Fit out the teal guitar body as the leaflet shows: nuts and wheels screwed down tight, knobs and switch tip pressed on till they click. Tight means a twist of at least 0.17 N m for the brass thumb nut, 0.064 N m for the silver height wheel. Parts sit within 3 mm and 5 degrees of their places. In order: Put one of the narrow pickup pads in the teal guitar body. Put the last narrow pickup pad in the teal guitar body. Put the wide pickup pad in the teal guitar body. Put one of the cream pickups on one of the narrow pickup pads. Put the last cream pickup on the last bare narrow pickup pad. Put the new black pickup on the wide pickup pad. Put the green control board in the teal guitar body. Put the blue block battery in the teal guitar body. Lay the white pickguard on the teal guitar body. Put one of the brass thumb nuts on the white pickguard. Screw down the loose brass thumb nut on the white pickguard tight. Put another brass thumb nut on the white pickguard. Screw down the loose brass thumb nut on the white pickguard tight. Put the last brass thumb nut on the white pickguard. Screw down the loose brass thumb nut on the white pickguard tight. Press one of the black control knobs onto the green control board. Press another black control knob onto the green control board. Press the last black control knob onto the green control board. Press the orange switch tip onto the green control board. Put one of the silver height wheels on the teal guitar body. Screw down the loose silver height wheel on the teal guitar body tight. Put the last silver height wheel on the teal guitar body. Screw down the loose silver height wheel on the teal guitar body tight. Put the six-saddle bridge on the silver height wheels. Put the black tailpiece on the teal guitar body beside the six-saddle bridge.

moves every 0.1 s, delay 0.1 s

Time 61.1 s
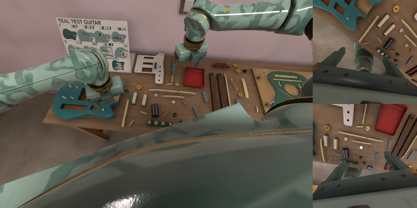C565 R531609344500600499594500534110e599539323 L458613304501600500594499533110e393558270 E481565

hold
E510496
E535485
E567471
E592460
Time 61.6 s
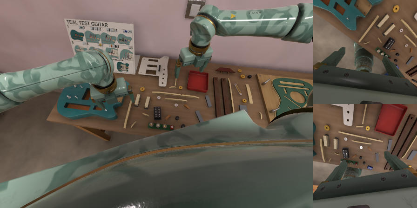C563 R539609341500600499596500527110e605540314 L464614307501600500596499526110e396558278 E485563

E597458
E581465
E550478
hold
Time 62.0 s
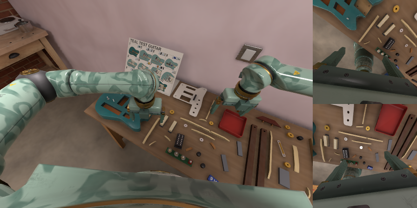C554 R576612316500600499599500489110e627543267 L493616313501600500599499488110e420561311 E507553

hold
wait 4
R500499500 L500499500
hold
Re501502500 Le500501501
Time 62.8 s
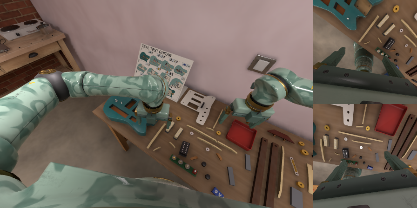C553 R581612312500600499599500484110e629543260 L498617313501600500599499483110e424562314 E510552

Re501504500 Le500502502
R500499499e501505499 Le500502503
Re501505500 Le500502504
Re501507500 L500499499e500503504
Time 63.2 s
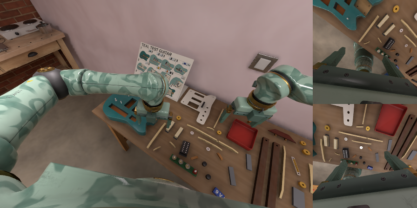C553 R581610312500600499599500484110e629542260 L498614312501600500599499483110e424560315 E510552

Re502508500 Le500504505
Re502508500 Le501503505
Re502510500 Le501504506
Re502511500 L500498500e501504506
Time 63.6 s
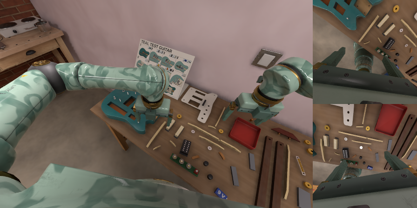C553 R581603311500600499599500484110e630539259 L497608311501600500599499483110e424555316 E510552

Re502512501 Le501504506
Re502511501 Le501503506
R499499499e501511501 Le501504506
Re501512501 Le501504506
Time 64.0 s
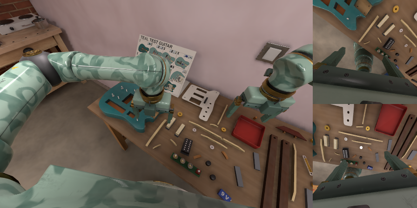C553 R580595309500600499599500484110e630535257 L497599310501600500599499483110e424548317 E510552

Re501512501 Le501504506
Re501513502 Le501504506
Re501514502 Le501504506
Re501514502 Le502504505
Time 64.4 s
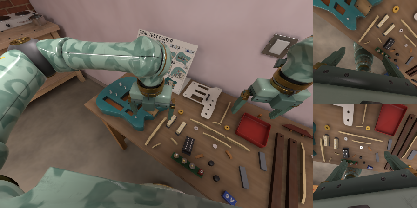C553 R580586307500600499599500484110e631532256 L497591308501600500599499483110e424542318 E510552

Re501513502 Le502504505
Re501512503 Le501504505
Re501513503 Le501504504
Re501511503 L500500500e501502504
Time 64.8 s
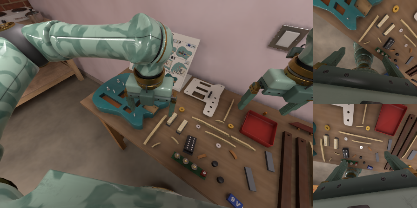C553 R579576304500600499599500484110e631527254 L496580305501600500599499483110e425533317 E510552

Re500511503 Le501503504
R500501499e500513503 Le501505504
Re500511503 Le501504503
Re500508503 Le501503502
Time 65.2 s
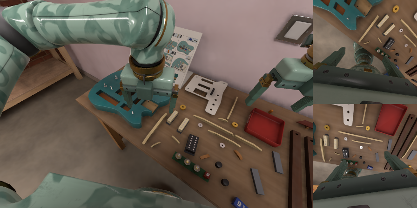C553 R579567302500600499599500484110e631524252 L496571302501600500599499483110e425525316 E510552

Re500506502 L500500499e500503502
L500501499
R500501500e500504502 Le500502501
Re500504502 Le500501501
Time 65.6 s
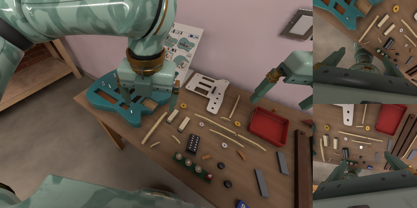C553 R579563300500600499599500484110e631522252 L496567301500600500599500483110e425523315 E510552

hold
hold
hold
hold
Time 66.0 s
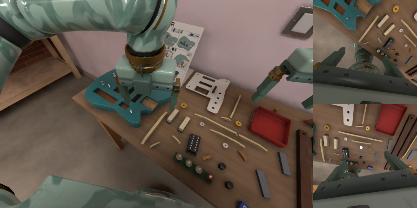C553 R579561300500600499599500484110e630522251 L496566300500600500599500483110e425521314 E510552

hold
L505513505500496500460
L512527510500491500460
L518540515500485500460
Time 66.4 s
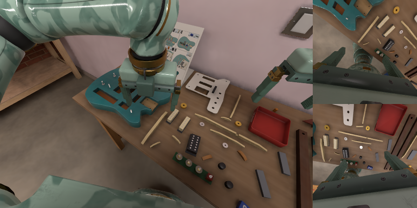C552 R579562300500600499599500484110e630522252 L497570302500600500599500487096e425523315 E510552

L521549518500481500460e517535505
L523553520501479500464e518540504
L522551519501480499500e519537501
L518541515501485499500e515531499
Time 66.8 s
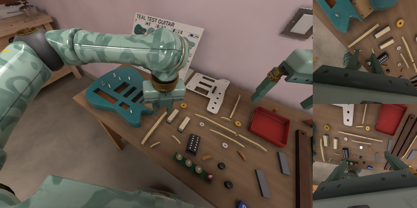C553 R579562300500600499599500484110e630522252 L506590310500600499599501515034e433536317 E510552

L513528511501491499500e511520499
L506515505e505511499
hold
L500500500
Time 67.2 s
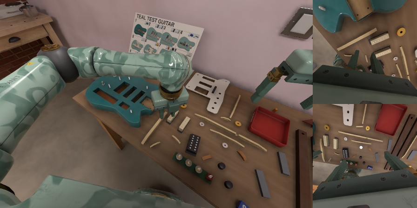C553 R579562300500600499599500484110e630522252 L511601314500600500597500526034e438546317 E510552

L500500499
hold
B498496495
B495489485
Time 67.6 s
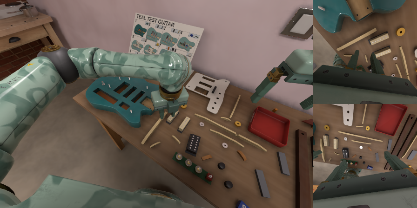C553 R579562300500600499599500484110e630522252 L511601314501600500597499526034e437546317 E510552

B492482475
B488476466
B485470458
B483465451
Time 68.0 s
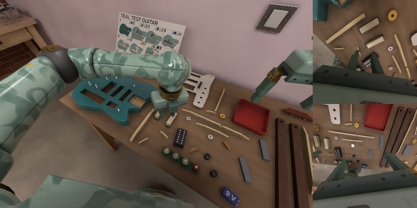C553 R579562300500600499599500484110e628522254 L511601314501600500597499526034e434546317 E510552

B481462447
B479460444
B479460443
B480461444
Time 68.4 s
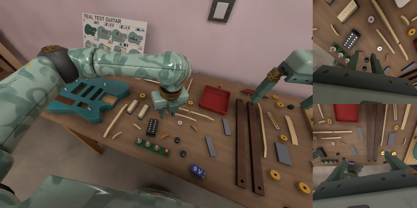C553 R579562300500600499599500484110e627522256 L511601314500600500597500526034e433546317 E510552

B481462447
B483466453
B486471460
B490478469
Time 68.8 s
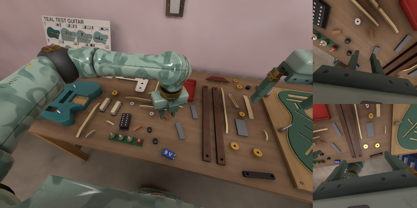C553 R579562300499600499599500484110e630522252 L510601314500600500597500526034e437546317 E510552

B493485479
B496493490
hold
hold
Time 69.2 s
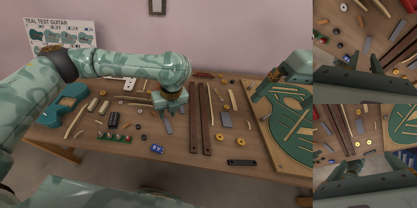C552 R579562300499600499599500484110e630522252 L511601314500600500597500526034e437546317 E510552

hold
hold
hold
hold
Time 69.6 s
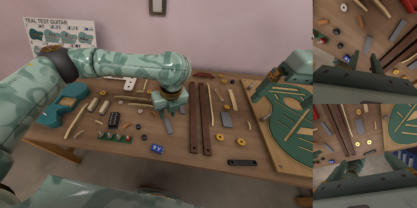C553 R579562300500600499599500484110e630522252 L511601314501600500597500526034e437546317 E510552

L502512500
L504525500
L506535501
L506539501
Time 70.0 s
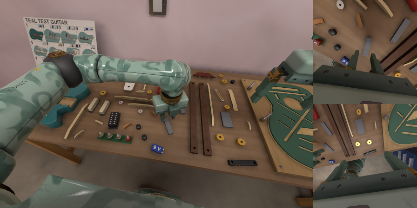C553 R579562300500600499599500484110e630522252 L512608314500600500597500526034e439550317 E510552

L504535500500501500500
L501526499e502521494
L500514499501500500500
hold
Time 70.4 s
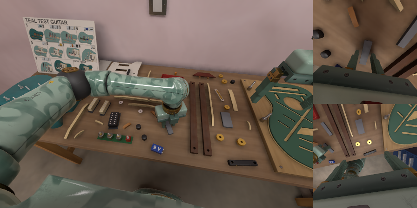C553 R579562300500600499599500484110e630522252 L513622314500600499597500525034e441560314 E510552

L500500500
hold
L500500500500500500466
hold
hold
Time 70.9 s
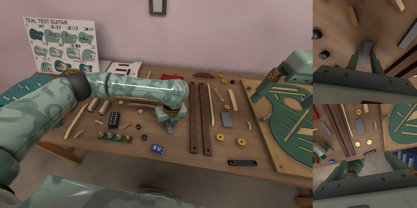C553 R579562300500600499599500484110e630522252 L514622314500600500597500526022e441561314 E510552

hold
L499497500
L499485500
L498470500
L490457502500501500500
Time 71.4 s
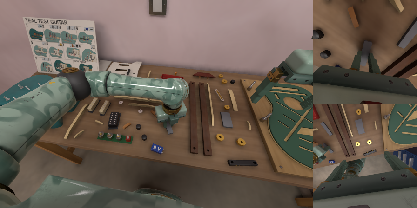C553 R579562300500600499599500484110e630522252 L513620314500600500597500526021e441559314 E510552

L478453505499502500500
L461462509499504500500e462477501
L447477512499505501500e449489495
L440490513499505501500e442497488
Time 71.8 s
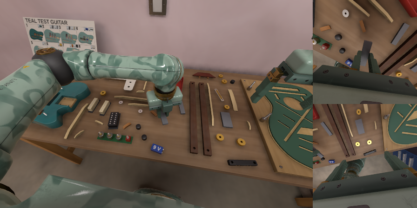C553 R579562300500600499599500484110e630522252 L507604316501600500597499523021e431547316 E510552

L438497514499505501500
L438500514500505501500
L438500514500505501500
L438500514500505501500
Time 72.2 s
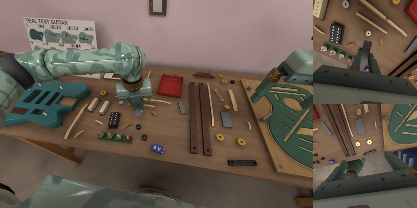C553 R579563300500600499599500484110e630522252 L479600323501600500599499515021e407547309 E510552

L437501514500505501500
L437501515500506501500e458501466
L437500515500506500500e464501466
L438500515500505500500
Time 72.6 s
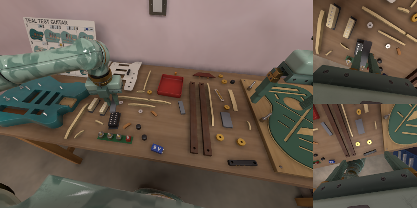C553 R579562300500600499599500484110e631522252 L452600329500600500600499507021e387546296 E510552

L439499514500505501500
L438499514500505501500
L439500514500505501500
L439500514500506501500
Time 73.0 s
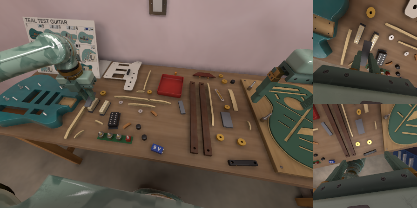C553 R579562300500600499599500484110e631522252 L426599335501600500600499499021e375544282 E510552

L439500515500505500500
L439500515500505500500
L439500514501505501500
L440502514501504501500
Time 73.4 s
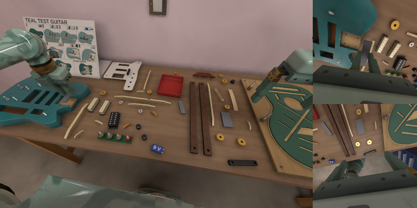C553 R579562300500600499599500484110e631522252 L399600341501600499600499491021e371543274 E510552

L444505513501504501500
L460510510
L477515506500502501500
L491511503
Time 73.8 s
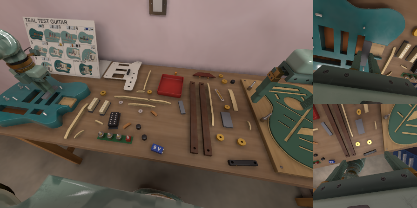C553 R579562300500600499599500484110e631522252 L377602346501600500599499485021e371543273 E510552

hold
hold
L500499499
hold
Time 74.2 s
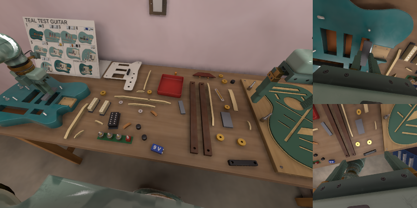C553 R579562300500600499599500484110e630522252 L374605346500600500599500484021e371544274 E510552

hold
hold
L501499500
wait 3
L500501499
L499503499501500500500
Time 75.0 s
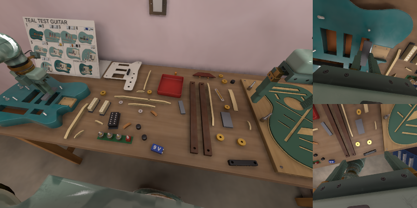C553 R579562300500600499599500484110e631522252 L374605346500600500599500484021e371544274 E510552

L498505499
L498505499501500500500
L499505500501500500500
L499505500501500500500
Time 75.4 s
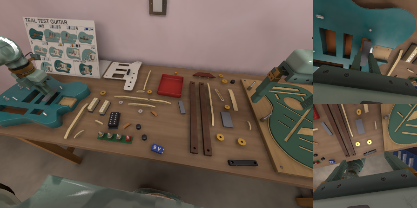C553 R579562300500600499599500484110e631522252 L374607346500600501599500484021e371544273 E510552

L498505499501500500500
L498505499
L498504499501500500500
L499504500
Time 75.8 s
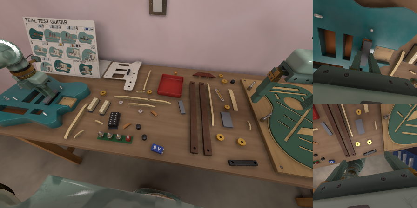C553 R579562300500600499599500484110e631522252 L373609346500600502599500484021e371545273 E510552

L500505499
L501505499
L500505500
L500505500
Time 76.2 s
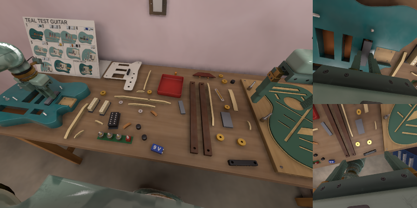C553 R579562300500600499599500484110e631522252 L373611346500600502599500484021e370545273 E510552

hold
L500501499
hold
L500500500
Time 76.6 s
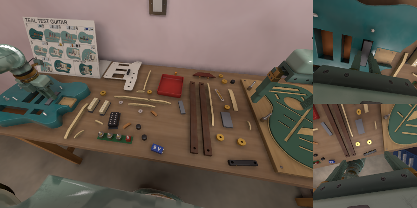C553 R579562300500600499599500484110e631522252 L373613346500600502599500484021e371546273 E510552

hold
L500499500500500500515
L500499499500500500513
hold
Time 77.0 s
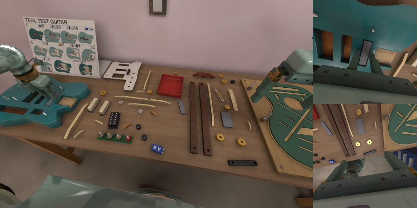C553 R579562300500600499599500484110e630522252 L373613346500600502599500484035e371546273 E510552

hold
L501493500
L503480500
L516472499
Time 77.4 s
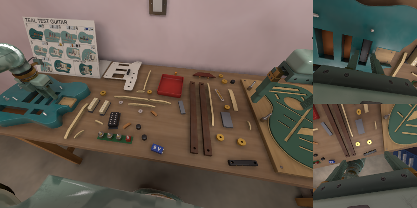C553 R579562300500600499599500484110e631522252 L373611346500600502599500484034e371545273 E510552

L537474497500499499500
L552482497500497500500
L559491497499497500500
L561497497499498500500
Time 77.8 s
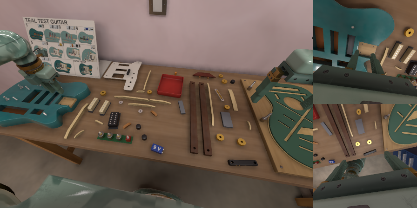C553 R579562300500600499599500484110e630522252 L390601346500600503599501487034e370543273 E510552

L562500497499498499500e512503520
L562500497500497499500
L562499497500497499500
L562499497499497499500
